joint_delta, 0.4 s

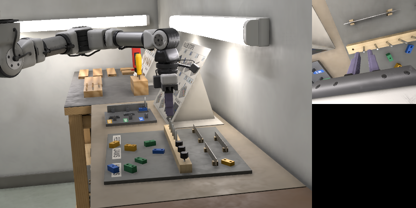R joints -57 94 89 107 86 90 -47, 725 31 90, 0 0 -100, -5 -100 0, 20. Torso joints 627. Base. Camera 511 -1314 404, 12 97 -21, 99 -14 -5

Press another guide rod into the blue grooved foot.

R500484523501522483499500 T493 B500500500
